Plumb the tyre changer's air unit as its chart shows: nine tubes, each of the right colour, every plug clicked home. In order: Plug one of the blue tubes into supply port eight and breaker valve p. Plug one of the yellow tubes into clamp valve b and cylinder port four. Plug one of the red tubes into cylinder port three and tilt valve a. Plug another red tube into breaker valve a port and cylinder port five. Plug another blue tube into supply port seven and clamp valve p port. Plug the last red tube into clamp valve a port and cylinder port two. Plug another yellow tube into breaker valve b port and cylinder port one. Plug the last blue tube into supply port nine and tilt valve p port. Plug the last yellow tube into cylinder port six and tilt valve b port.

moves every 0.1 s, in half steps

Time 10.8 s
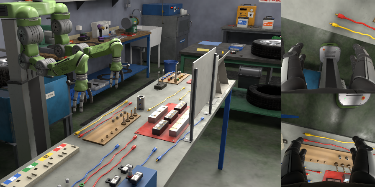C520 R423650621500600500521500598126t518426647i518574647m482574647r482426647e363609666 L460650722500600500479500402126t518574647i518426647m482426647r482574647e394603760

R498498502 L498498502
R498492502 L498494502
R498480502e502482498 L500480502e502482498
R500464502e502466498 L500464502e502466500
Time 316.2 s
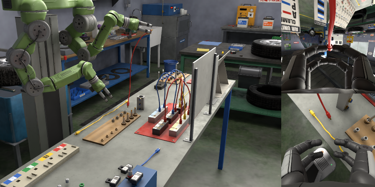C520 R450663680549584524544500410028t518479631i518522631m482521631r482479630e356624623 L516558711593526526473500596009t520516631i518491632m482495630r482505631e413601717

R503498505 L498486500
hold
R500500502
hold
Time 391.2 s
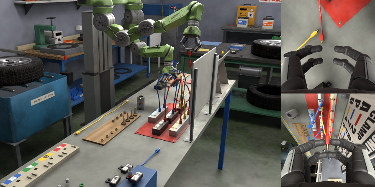C520 R569585664486592462593499464009t518487630i518512631m482504630r482493630e509556708 L550662735509597479407501464027t518521630i518479630m482479630r482521630e495607806

R506470536486472507500i504487492e500502535 L484498527498506500500
R504470536487472505500i504487492e496506534 L482496525498506500500
R504470538485472503500i504487492e492508535 L482496525498506500500
R502468537483474502500i504487492e488508534 L484496525498506500500
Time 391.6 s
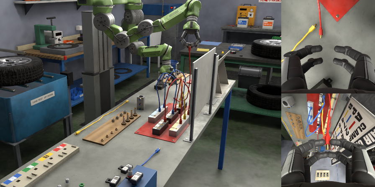C520 R571578671492586450599500484009t518487630i518512631m482504630r482493630e508557715 L547661740508597477405500469027t518521630i518479630m482479630r482521630e491608811

R500468537483474502500i504487492e488516534 L484498525498506500500e492500510
R498468538483474502500i504487492e489518532 L482498525496506499500e481502520
R496468538483474502500i504487492 L482496525496506499500
R491466539484474500500i504487492e477518532 L482496525498506500500
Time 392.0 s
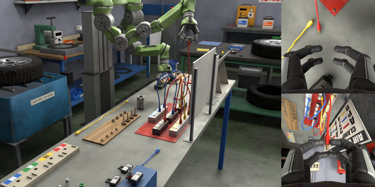C520 R571571679502579439600500504009t518487630i518512631m482504630r482493630e504561723 L544660745508596474404500473027t518521630i518479630m482479630r482521630e486608817

R489466541484474498500i504487492e473518531 L483496523498506500500e492496508
R487464542484474498500i504487492 L481498522498506500500
R484464546482474498500i504487492 L482498525496506499500
R483460547482474496500t500510494i504485491m500486490r500514491 L484498525496506499500
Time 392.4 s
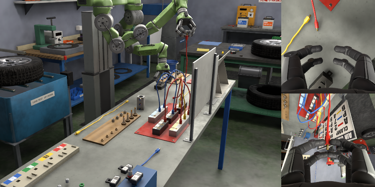C520 R569563688517571432597500524009t518487630i518512631m482504630r482493630e499567730 L541660750507596472403500477027t518521630i518479630m482479630r482521630e482608821

R478460552482476496500i504485491 L482498525498506500500
R474458560480476496500t500509494i504487491m500487491r500513492 L480498524498506500500
R469458565483478494500t500510493i504485490m500486490r500514491 L482498525498506500500
R466458568485480495500t500512492i504482488m500483488r500517489 L483498523498506500500
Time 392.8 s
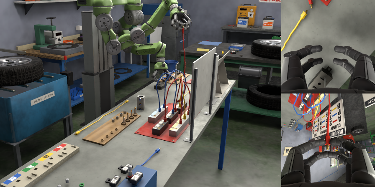C520 R564554701533560427591500541009t519487630i518512631m482504630r482493630e493573737 L537660756506595470402500482027t518521630i518479630m482479630r482521630e477607826

R465460566487482495500t500514490i504480486m500481485r500519486 L483496521498506500500
R466466562489484495500t500516489i503477483m500478482r500522484 L485496521498506500500
R469472555493488496500t500517487i503475480m500476479r500524481 L485498519498506500500
R471474549495490497500t499519485i503473477m500474476r500526478 L486498515498504500500
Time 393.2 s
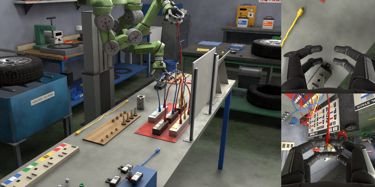C520 R558547714543554427586500551009t519487630i518512630m482504630r482494629e488575744 L534659760505595468401500486027t518521630i518479630m482479630r482521630e472606829

R474478541495492497500i503473478m500474477 L489498514498504500500
R478482536497492497500t499518489i503475483m500476482r500523483 L491498512
R481486529498494498500t502514492i504480487m500481487r500519488 L492500510500502500500
R483488523498496498500t502511495i504484491m500486491r500514492 L492500508500502500500
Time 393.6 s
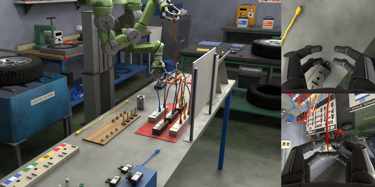C520 R554543721548551429583500556009t518488631i518512631m482503630r482493630e484576749 L533659762504594467401500488027t518521630i518479630m482479630r482521630e470606830

R488492516498498500500i504484490 L493498505
R491494512498498500500t500510493i503483490 L495498503
R494496507i503484489 L498498502500502500500
Ri503484489
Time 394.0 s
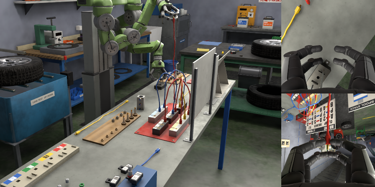C520 R553542723549550429582500557009t518488632i518512631m482503630r482493630e483576750 L532659763504594467401500489027t518521630i518479630m482479630r482521630e469605831

Ri503484490
Ri503484490
Ri503484490 L496500499
Ri503484490
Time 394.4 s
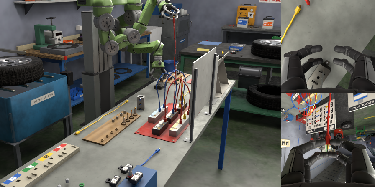C520 R553542723549550429582500557009t518488632i518512631m482503630r482493630e484575750 L532659763504594467401500489027t518521630i518479630m482479630r482521630e469605831

R494498499i503484490
R493498496i503484490
R495500495i503484490
Ri503484490
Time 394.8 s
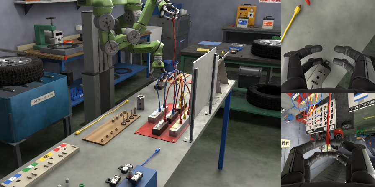C520 R552543723549550429582500557009t518488632i518512631m482503630r482493630e483576750 L532659763504594467401500489027t518521630i518479630m482479630r482521630e469605831

Ri503484490
R496498499i503484490
Ri503484490
Ri503484490
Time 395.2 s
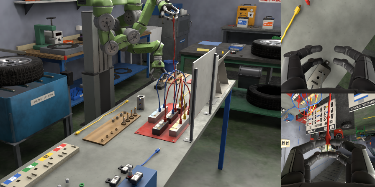C520 R552542723549550429582500557009t518488632i518512631m482503630r482493630e483576750 L532659763504594467401500489027t518521630i518479630m482479630r482521630e469605831

Ri503484490
Ri503484490
R495498503i503484490
R493498511498498500500i502484490
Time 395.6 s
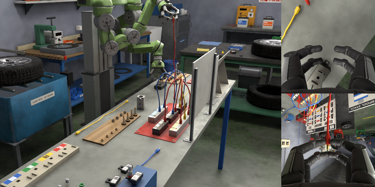C520 R552542723549550429582500557009t518488632i518512631m482503630r482493630e483576750 L532659763504594467401500489027t518521630i518479630m482479630r482521630e469605831

R491498523i502484490
R486498536498498498500i502484490
R483496547497498497500i502484490
R482498551497498497500i502484490
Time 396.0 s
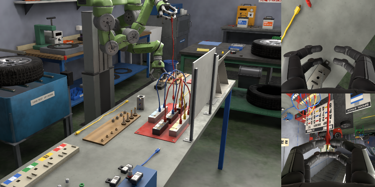C520 R550542732551547428581500558009t518488632i518512631m482503630r482493630e481576754 L532659763504594467401500489027t518521630i518479630m482479630r482521630e469605831

R483498547497498497500i502484490
R488500536498498498500i502484490
R490500525498498498500i502484490
R492500517i502484490
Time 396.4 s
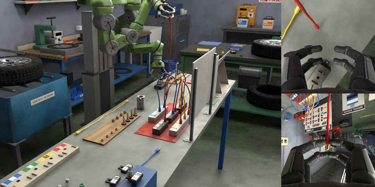C520 R548542739553546428581500559009t518488632i518512631m482503630r482493630e479577758 L532659763504594467401500489027t518521630i518479630m482479630r482521630e469605831

R493502513500498500500i502484490
R496500509i502484490
R497502505i502484490
R496506501i502484490
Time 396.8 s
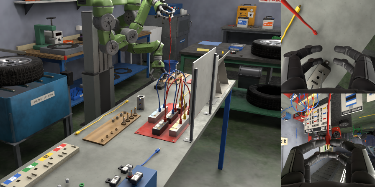C520 R548542741553546429580500560009t518488632i518512631m482503630r482493630e479577759 L532659763504594467401500489027t518521630i518479630m482479630r482521630e469605831

R495512497i502484490
R494514490i502484490
R491516484i502484490
R491514477500502500500i502484490
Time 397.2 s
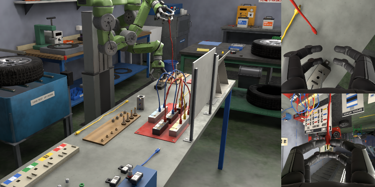C520 R547546739553545429580500560009t518488632i518512631m482503630r482493630e477579757 L532659763504594467401500489027t518521630i518479630m482479630r482521630e469605831

R489512475i501484490
R489508475500502500500i501484490
R489506475500504500500i501484490
R489506475i501484490
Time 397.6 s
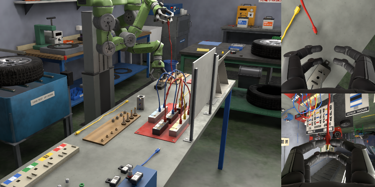C520 R545548734552545428581500558009t518488632i518512631m482503630r482493630e476582754 L532659763504594467401500489027t518521630i518479630m482479630r482521630e469605831

R489506475
R492504480500502500500
R493502486
R494500490
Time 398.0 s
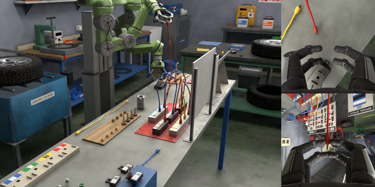C520 R544549730551545427582500558009t518488632i518512631m482503630r482493630e475584752 L532659763504594467401500489027t518521630i518479630m482479630r482521630e469605831

R495500493
R495500495
R497500495
hold
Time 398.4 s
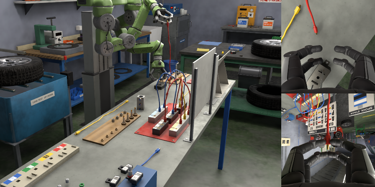C520 R544549729551545427582500557009t518488632i518512631m482503630r482493630e475584752 L532659763504594467401500489027t518521630i518479630m482479630r482521630e469605831

hold
L500500500
L506508499506498499500
L513516497514496501500
L522524493524496501500
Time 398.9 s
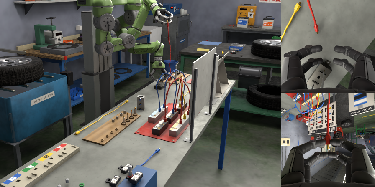C520 R544549729551545427582500557009t518488632i518512631m482503630r482493630e475584752 L534661763504596471401500488027t518521630i518479630m482479630r482521630e471606829

L531532489531496501500
L536534487534494502500
L536536487534494502500
L533538481533496501500
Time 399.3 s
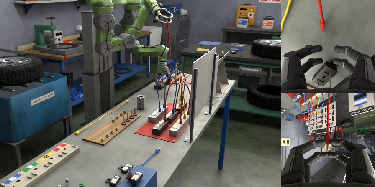C520 R544549729551545427582500557009t518488632i518512631m482503630r482493630e475584752 L541669761502600495401502484027t518521630i518479630m482479630r482521630e485607819

L529542472527496500500
L521540453516498500500
L514534439
L505520450
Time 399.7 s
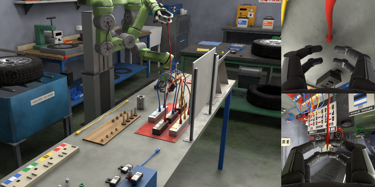C520 R544549729551545427582500557009t518488632i518512631m482503630r482493630e475584752 L546677753501600509402503483027t518521630i518479630m482479630r482521630e496609805

L501506469
L499500487
R495498503
hold
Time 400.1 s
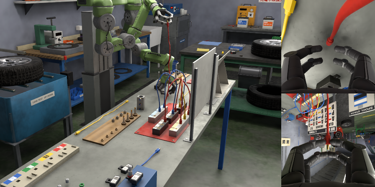C520 R544549729551545427582500557009t518488632i518512631m482503630r482493630e475584752 L547678748502600509402503483027t518521630i518479630m482479630r482521630e497609803

hold
L498498500
hold
L498498498
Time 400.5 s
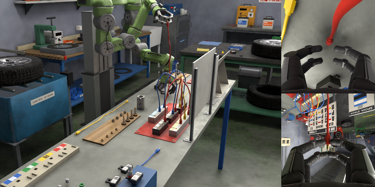C520 R544549729551545427582500557009t518488632i518512631m482503630r482493630e475584752 L547678748502600508401503483027t518521630i518479630m482479630r482521630e497609803

L499500496
hold
hold
L498504489
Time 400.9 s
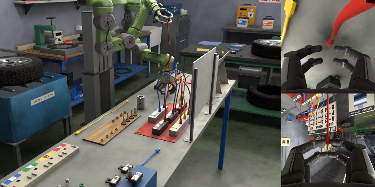C520 R544549729551545427582500557009t518488632i518512631m482503630r482493630e475584752 L547678748502600508401503483027t518521630i518479630m482479630r482521630e498609802

L499508479
L498506483
L497502493
hold
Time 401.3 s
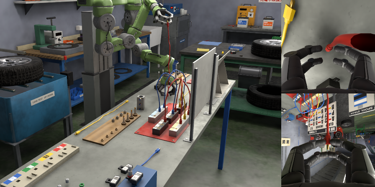C520 R544549729551545427582500557009t518488632i518512631m482503630r482493630e475584752 L547680745502600509401503483027t518521630i518479630m482479630r482521630e499609800

R496498501
hold
hold
L497494495
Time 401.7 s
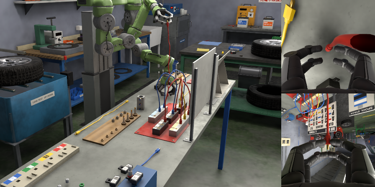C520 R544549729551545427582500557009t518488632i518512631m482503630r482493630e475584752 L547680745502600508401503483027t518521630i518479630m482479630r482521630e499609800

L498492491
Rt501510492i499484490 L497492493
Ri499484490
Ri499484490
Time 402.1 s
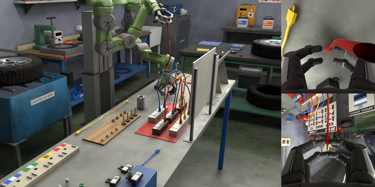C520 R544549729551545427582500557009t519488631i518512631m482503630r482493630e475584752 L547678744502600508402503483027t518521630i518479630m482479630r482521630e499608800

Ri499484490
Ri499484490
Ri499484490
Ri499484490 Lt500494500i500505500m500505500r500495500
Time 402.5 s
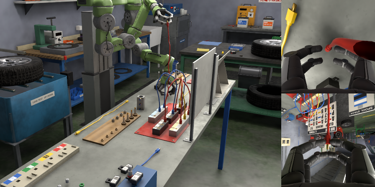C520 R544549729551545427582500557009t519488631i518512631m482503630r482493630e475584752 L547678744502600508401503483027t518521630i518479630m482479630r482521630e499608800

Ri499484490
Rt500510493i499484490
Ri499484490 Lt500497500i500505500m500505500r500495500
Li500505500m500505500r500495500
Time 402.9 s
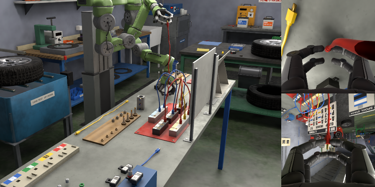C520 R544549729551545427582500557009t519488631i518512632m482503630r482493630e475584752 L547679744502600508401503483016t518515630i518484630m482484630r482516630e499608800

Lt500498500m500505500
Lt501500500i500500501m500505500r500495500
Lt500502500i500499500m500505500r500495500
Lm500505500
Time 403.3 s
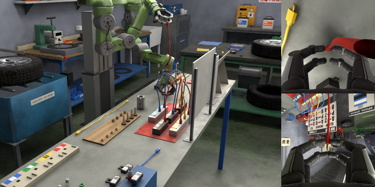C520 R544549729551545427582500557009t519488631i518512632m482503630r482493630e475584752 L547678744502600508401503483014t519515631i518485631m482490631r482511630e499608800

Lm500505500r500495500
Lm500505500r500495500
Lt500495498i500506497m500504497r500496497
Lt500487493i500517490m500515489r500485489
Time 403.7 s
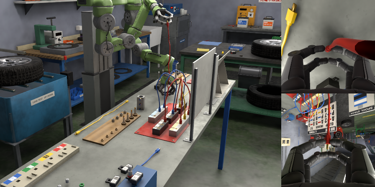C520 R544549729551545427582500557009t519488631i518512632m482503630r482493630e475584752 L547679744502600508401503483016t518517631i518485631m482494631r482507631e499608800

Lt500494500i500505500m500502500r500497500
Lt500495498i500508496m500509496r500491496
Lt500489494i500519488m500519487r500481488
Lt500482486i500529476m500528475r500473475
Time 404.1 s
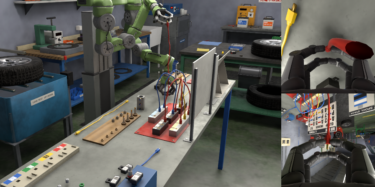C520 R544549729551545427582500557009t519488631i518512632m482503630r482493630e475584752 L547678744502600508401503483010t518512630i518487631m482495631r482506631e499608800

Li500528477r500473476
Lt500481487i500529477m500528476r500472477
Lt501481488
hold
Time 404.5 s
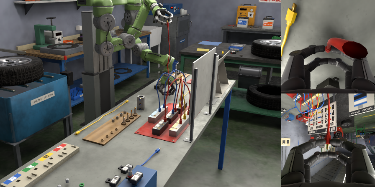C520 R544549729551545427582500557009t519488631i518512632m482503630r482493630e475584752 L547679744502600508401503483009t517512629i518487631m482495630r482505630e499608800

Li500530476
hold
R496500499
R495514493502502500500t499510494i500483489 L505490507502504500500
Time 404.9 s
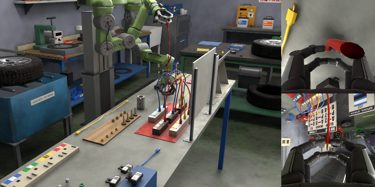C520 R544549729551545427582500557009t519488631i518512632m482503630r482493630e475584752 L547678744502600508401503483009t519511630i518486631m482495630r482505630e499608800

R496534483503506503500 L515478514504510501500
R496560470507510506500 L528462523508518500500
R495582460511512507500 L536450531512524501500
R494592456513512507500i500482488m500484490r500516491 L541444536512528501500
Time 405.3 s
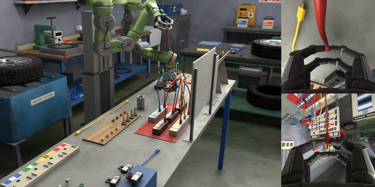C520 R543562723545551427585500552009t518488631i518512631m482503630r482493630e472590747 L552671749503599513400503495009t519511630i518486631m482495630r482505630e501606799

R492592455513512507500t500512492i500479485m500482487r500518488 L541442536512528501500
R492592455513512507500t500515490i500476482m500479484r500521485 L541442536515528499500
R491592457513514507500t501516489i500474480m500476481r500524482 L542442534515528497500
R491592457515514507500t501518487i500472477m500474478r500526480 L541442536513528497500
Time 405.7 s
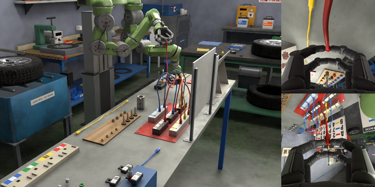C520 R542582713536559428590500544009t518488631i518512631m482503630r482493630e467597740 L562659756507597522401503517009t519511630i518486631m482495630r482505630e504602798

R492594455515512507500t500520485i500470474m500472475r500528477 L541442536513528497500
R494592456513512505500 L541442536513528497500
R493592457513512505500 L542442534513528497500
R491594457515512505500t501521484 L542442534513528495500
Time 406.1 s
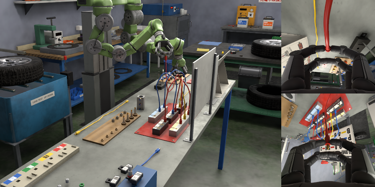C520 R541600705528567431593500537009t517487632i518512631m482503630r482494630e461603734 L570649763513595527406503535009t519511630i518486631m482495630r482505630e506599798

R491594459515514505500 L539444535513528495500
R489594469517518506500 L539444535512528494500
R484594482520520504500 L540442533512528492500
R480584500524524503500t499521482i500472476 L538442533512526490500
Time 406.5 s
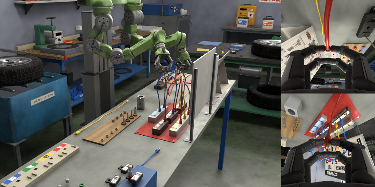C520 R538624697515577438597500524008t520487633i518511630m482503630r482494630e459607731 L580635772524592532417502556009t519511630i518486631m482495630r482505630e508598799

R476572515526526504500 L536440533512526490500
R475558527524526503500i500472478 L528438531512528490500
R473550537524526503500 L521438527512526490500
R473542545527528500500 L511436525513524487500i501530475
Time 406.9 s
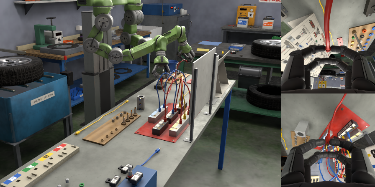C520 R533638702502587451600500504008t519487633i518511630m482503630r482494630e458605731 L588622778537587534430502571009t519511630i518487631m482495630r482505630e508598800

R472538551527528500500 L501432521514524485500
R471532555525528497500 L488430516514522485500
R471530557525528497500 L477428509514520483500
R471530557526528495500t500522480i500473479 L466426505515518481500
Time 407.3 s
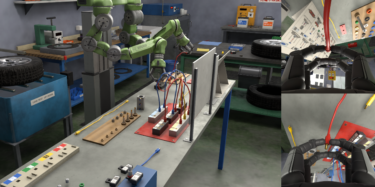C520 R527646714495595469599500483008t519487633i518511630m482503630r482494630e455601731 L587607781552578534443502582009t519511630i518487631m482495630r482505630e504600802

R473532557524528493500 L455426500515516479500
R472532559524526493500 L448428496513512478500
R470530559524526493500 L444432496513512478500
R470530559525528491500 L444432496513512478500
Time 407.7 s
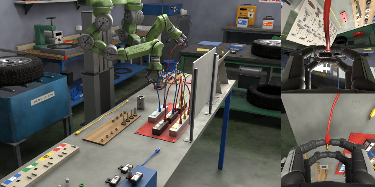C520 R522653727495599487593500464008t517487633i518511630m482503630r482494630e448600731 L577592781568565535453501588009t519511630i518487631m482495630r482505630e497601804

R472532559523528489500 L444432494513510478500
R472532561523528489500t502520482i499474482m500475478r500526480 L444434494511510480500
R472532561521528486500t502522480i499472480m500472476r500528477 L444434494511510480500
R472534561521528486500i499472479m500472475 L442432495509510477500
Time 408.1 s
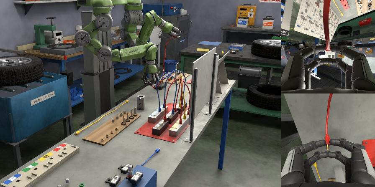C520 R516660741503600503583500445007t515488632i518511631m482503630r482494630e438602730 L565577780580551533461501592009t519511630i518487631m482495630r482505630e492602805

R472538559520528486500t503520480i499471477 L442432495509512477500t499482488i501530474
R472544561520528484500t502514491i500478484m500477480r500526480 L442434493509512477500
R474550562518526482500t502516491i500475482m500473476r500530476 L444436494509510477500
R480546545513518487500t501517490m500470474r500532475 L456450496506508481500
